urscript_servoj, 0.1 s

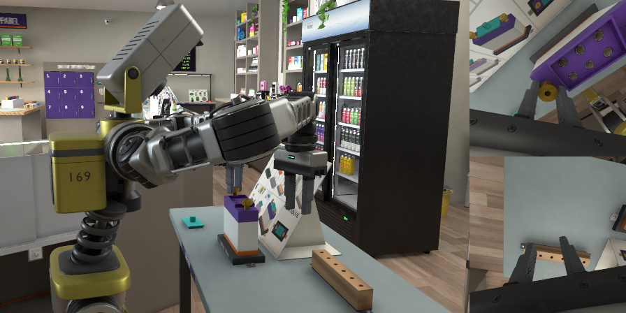R joints 138 70 -123 120 -70 94 32, 349 -301 222, -1 0 -100, -24 97 0, 37. L joints 89 36 -79 114 94 -100 -163, 378 108 168, 0 0 -100, -88 -48 0, 27. Torso joints 423. Base. Camera -147 -1109 479, 39 91 -16, 92 -40 1
servoj([2.4065, 1.2188, -2.1492, 2.0977, -1.2302, 1.6328, 0.5661]) # right
rq_move(170) # right
servoj([1.5557, 0.6274, -1.3809, 1.9950, 1.6339, -1.7433, -2.8403]) # left
rq_move(193) # left
set_torso([0.423])
set_base([0.000, 0.000, 0.0000])

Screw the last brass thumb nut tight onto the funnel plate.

servoj([2.4032, 1.2199, -2.1516, 2.1003, -1.2345, 1.6284, 0.5668]) # right
servoj([1.5623, 0.6293, -1.3922, 1.9942, 1.6370, -1.7342, -2.3796]) # left
rq_move(158) # left
set_torso([0.425])
